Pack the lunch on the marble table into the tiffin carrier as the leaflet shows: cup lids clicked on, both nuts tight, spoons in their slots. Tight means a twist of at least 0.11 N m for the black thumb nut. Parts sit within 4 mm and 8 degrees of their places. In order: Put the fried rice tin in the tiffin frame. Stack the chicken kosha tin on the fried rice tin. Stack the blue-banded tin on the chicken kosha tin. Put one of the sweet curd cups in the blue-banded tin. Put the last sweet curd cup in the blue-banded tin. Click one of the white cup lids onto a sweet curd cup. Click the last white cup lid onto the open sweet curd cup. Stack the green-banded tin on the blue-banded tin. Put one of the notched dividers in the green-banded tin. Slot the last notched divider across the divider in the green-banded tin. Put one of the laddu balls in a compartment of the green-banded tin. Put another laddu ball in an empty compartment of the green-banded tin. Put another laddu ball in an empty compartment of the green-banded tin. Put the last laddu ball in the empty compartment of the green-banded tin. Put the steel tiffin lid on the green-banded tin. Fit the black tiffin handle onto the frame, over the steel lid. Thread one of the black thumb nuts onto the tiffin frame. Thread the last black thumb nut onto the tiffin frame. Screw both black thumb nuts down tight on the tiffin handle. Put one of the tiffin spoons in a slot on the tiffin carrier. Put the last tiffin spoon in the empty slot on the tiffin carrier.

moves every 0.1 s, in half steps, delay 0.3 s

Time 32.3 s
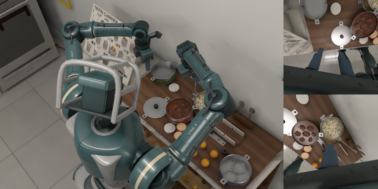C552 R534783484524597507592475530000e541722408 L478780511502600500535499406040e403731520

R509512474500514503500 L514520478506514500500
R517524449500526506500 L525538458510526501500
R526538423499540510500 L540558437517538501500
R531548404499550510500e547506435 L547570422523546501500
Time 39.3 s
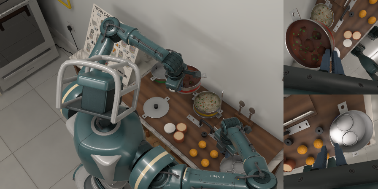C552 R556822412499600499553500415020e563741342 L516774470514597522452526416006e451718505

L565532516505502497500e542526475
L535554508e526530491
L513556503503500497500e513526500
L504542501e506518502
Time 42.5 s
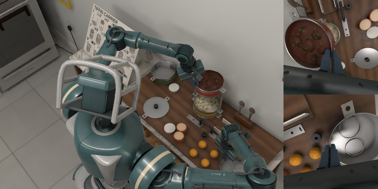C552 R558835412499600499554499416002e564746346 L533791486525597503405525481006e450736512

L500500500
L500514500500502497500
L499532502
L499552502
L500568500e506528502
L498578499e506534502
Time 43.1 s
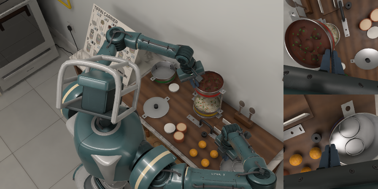C552 R558835412499600499554499416002e564746346 L533794486525597502405525482006e450737512

L498576499e507536501
L498568499e504536501
R500496500 L498556499e507526498
R498480499e498488493 L500538497
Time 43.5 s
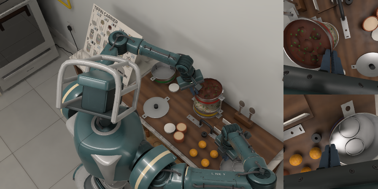C552 R558835412499600499554499416002e564746346 L533809487525597503405525482005e451743513

R498458499 L498522499500502497500
R498430499 L498506499
R498410499 L498504499500500500513
R500396500
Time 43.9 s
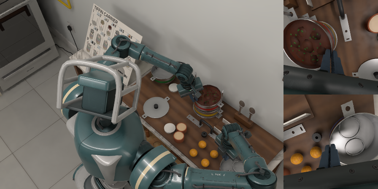C552 R558832412499600499554500416002e564745346 L534820487525597503405525482005e452749512

R500394500e489460483
R500394500e489462485
R498394499e489466485 L497504500
R500394497e488466490
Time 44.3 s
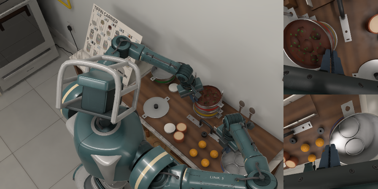C552 R558813412499600499554500416002e562739341 L534820487525597503405525481005e453749512

R500394500498498499500e488462495 L500498503
R499394504e489460504 L498480499
R495396512500498500500 L495460493
R488408529500486500500 L482444469499500504500
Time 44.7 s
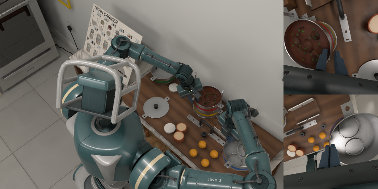C552 R558791412499600499554500416002e559732338 L533821487525597502405525482018e452749512

R482422550498470499500 L467444440498500512500
R475448570498450499500 L453464419498500514500
R470470585500434500500e499472588 L446486405499500517540
R469488596500428500500e498480595 L443498400497500519540
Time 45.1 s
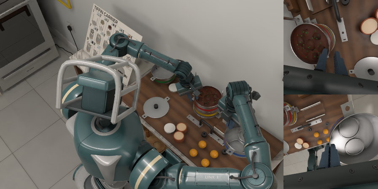C552 R556771416499600499560500420002e558724340 L531812482524597502405524482018e451746513

R467496601500430500500e494488600 L442504399497500519540
R465500601502432501500e490494602 L445516407496500517534
R465500601503432500500e483500601 L453530419497500516500
R467500601501432498500e477504601 L468552445
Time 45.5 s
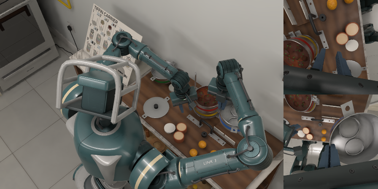C552 R550765435499600498590500455002e558718358 L519809462512599501402511482033e456741510

R467502601501430498500e472510602 L483568470
R467506601501428498500e467514598 L493564489
R470516595503428500500e464520590 L497550497
R474532580503440500500 L500528500
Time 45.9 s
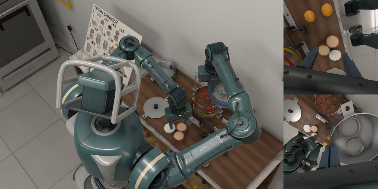C552 R543765456499600498600501504002e555717380 L511817448503600500402503481062e463744504

R481550563501454498500
R488568542501476498500
R495578525
R499570510
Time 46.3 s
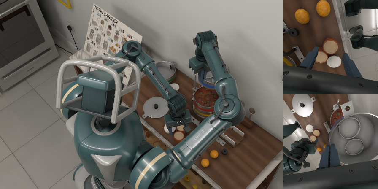C552 R537770475498600499587502549002e548722399 L510826447503600499402503481062e465750503

R500550503501500498500e506516502
R502524501
hold
R500500500
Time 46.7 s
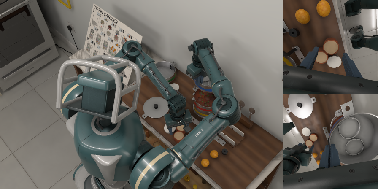C552 R536784479499600499583502556002e547730405 L510826447503600499402503481062e464750503

hold
R500500500 L500502500
R500510503503500497500 L500518497499500502500
R499520504502502494500 L500534497
R500524503 L500540497
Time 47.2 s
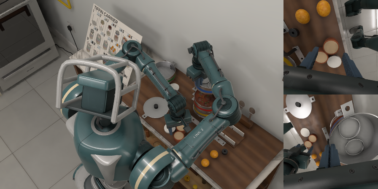C552 R536786479499600499583501556002e547730405 L510826447503600499402503481062e464750503

R499520502 L498536499e505516494
R500512500501500498500 L498532499e504514495
L498528499500500500460e503514497
L500518500500500500460e501512498
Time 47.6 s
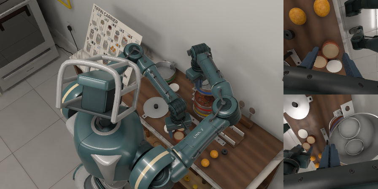C552 R536790480502600500584499555002e547732406 L510833447502600499402502481062e465753503

L502504501500500500460e500502500
L500500500500500500460e500500500
R500500500 L500500500500500500490e500500500
L500500500500500500490e500500500
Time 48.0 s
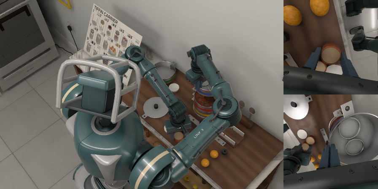C552 R536792480502600500584498555002e548732406 L510838447502600499402502481049e466756502

L500500500500500500490e500500500
Le501500498
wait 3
R500502500
R498506499
R498508499
R500508500
R502506501
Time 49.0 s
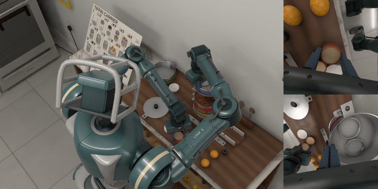C552 R536792480502600500584498555002e548732406 L510838447502600499402502481049e466756502

hold
R500500500
hold
hold
